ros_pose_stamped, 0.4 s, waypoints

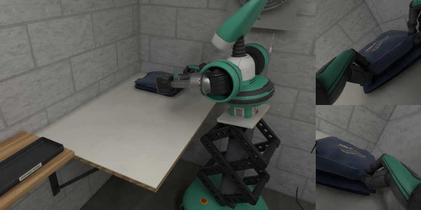R 543 -294 873, 44 28 -85, 89 1 46, 0, tips 20 35 125, 22 52 126, 8 50 125, -12 44 120, -27 49 109. L 515 -124 871, 43 -10 -90, -90 2 -43, 2, tips 17 -39 124, 21 -57 126, 3 -54 125, -12 -44 120, -28 -49 109. Base. Camera -367 1221 1563, 54 -70 -47, -79 -61 1
right_pose: {position: {x: 0.5434, y: -0.2940, z: 0.8727}, orientation: {x: 0.654, y: 0.706, z: 0.263, w: 0.070}}
right_gripper: {position: 0.0004}
right_thumb: {thumb_x: 0.0201, thumb_y: 0.0354, thumb_z: 0.1251}
right_index: {index_x: 0.0220, index_y: 0.0521, index_z: 0.1262}
right_middle: {middle_x: 0.0075, middle_y: 0.0496, middle_z: 0.1252}
right_ring: {ring_x: -0.0119, ring_y: 0.0441, ring_z: 0.1197}
right_little: {little_x: -0.0273, little_y: 0.0495, little_z: 0.1094}
left_pose: {position: {x: 0.5154, y: -0.1242, z: 0.8712}, orientation: {x: -0.673, y: 0.704, z: -0.189, w: 0.126}}
left_gripper: {position: 0.0018}
left_thumb: {thumb_x: 0.0175, thumb_y: -0.0387, thumb_z: 0.1239}
left_index: {index_x: 0.0213, index_y: -0.0569, index_z: 0.1264}
left_middle: {middle_x: 0.0034, middle_y: -0.0541, middle_z: 0.1253}
left_ring: {ring_x: -0.0115, ring_y: -0.0442, ring_z: 0.1198}
left_little: {little_x: -0.0280, little_y: -0.0493, little_z: 0.1093}
base: {forward: 0.0000, left: 0.0000, turn_left: 0.000}

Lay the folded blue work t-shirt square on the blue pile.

right_pose: {position: {x: 0.5437, y: -0.2941, z: 0.8723}, orientation: {x: 0.654, y: 0.706, z: 0.263, w: 0.070}}
right_gripper: {position: 0.0545}
right_thumb: {thumb_x: 0.0138, thumb_y: 0.0095, thumb_z: 0.1240}
right_index: {index_x: 0.0210, index_y: 0.0824, index_z: 0.1248}
right_middle: {middle_x: 0.0035, middle_y: 0.0820, middle_z: 0.1242}
right_ring: {ring_x: -0.0120, ring_y: 0.0800, ring_z: 0.1212}
right_little: {little_x: -0.0284, little_y: 0.0788, little_z: 0.1097}
left_pose: {position: {x: 0.5156, y: -0.1242, z: 0.8708}, orientation: {x: -0.674, y: 0.703, z: -0.188, w: 0.125}}
left_gripper: {position: 0.0530}
left_thumb: {thumb_x: 0.0150, thumb_y: -0.0098, thumb_z: 0.1240}
left_index: {index_x: 0.0210, index_y: -0.0826, index_z: 0.1248}
left_middle: {middle_x: 0.0039, middle_y: -0.0816, middle_z: 0.1249}
left_ring: {ring_x: -0.0129, ring_y: -0.0793, ring_z: 0.1221}
left_little: {little_x: -0.0286, little_y: -0.0794, little_z: 0.1102}
base: {forward: 0.0000, left: 0.0001, turn_left: 0.000}
